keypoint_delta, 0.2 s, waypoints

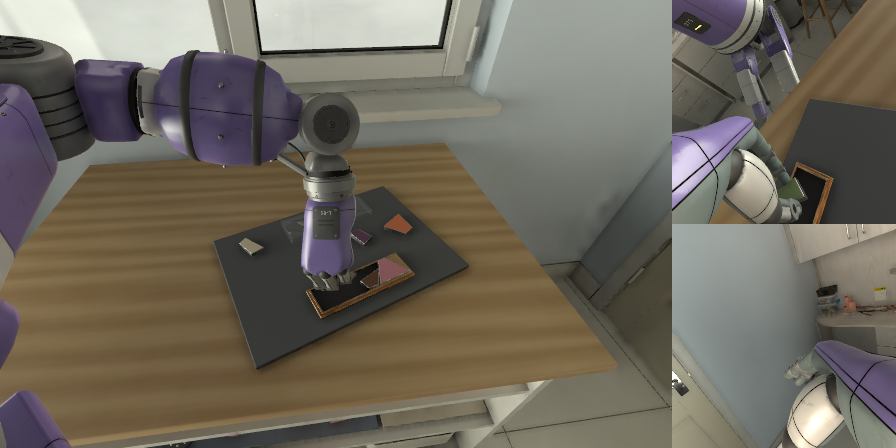R 472 15 -123, 67 60 43, 54 0 -84, 96, tips 15 -12 123, 21 106 124, 4 106 125, -13 107 122. L -10 381 308, 13 96 24, 9 -26 96, 9, tips 15 -28 125, 15 -61 126, 7 -44 68, -10 -41 61. Base. Head 35 42. Camera 451, 0 67 74, 100 0 0

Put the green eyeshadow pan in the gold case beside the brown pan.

R500499500500502499500501499 L546514550464516440490502462t501494499i501507498m500500498r500500499 B500500500 E499500
